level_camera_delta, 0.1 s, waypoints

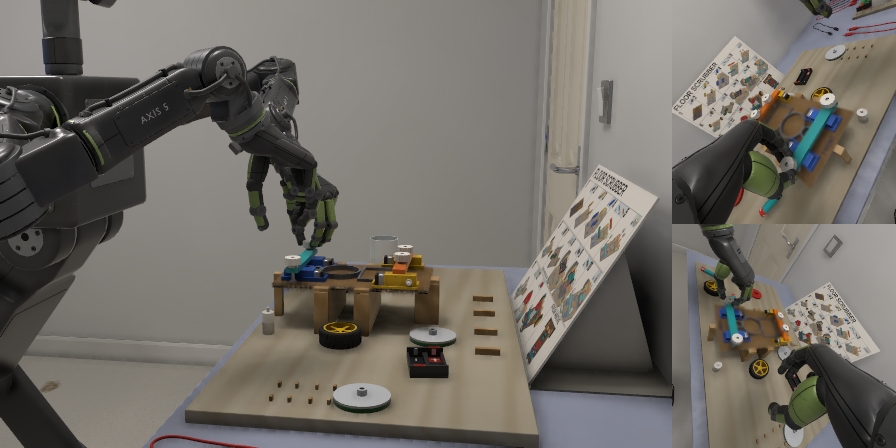R -77 177 1014, -1 100 0, 82 1 57, 42, tips 15 18 124, 24 76 125, 6 75 125, -10 40 66, -22 39 59. L -48 261 1284, 0 100 0, -79 0 61, 16, tips 17 -30 124, 24 -61 125, 7 -61 125, -10 -43 56, -22 -42 51. Base. Camera 1221, 0 18 98, 100 1 0

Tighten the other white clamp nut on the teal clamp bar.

R500500500500500500501t500500500m500500500r500500500l500500500 L500499499500517501486t498465484i497516494m499518491r500500500l500500500 B500500500
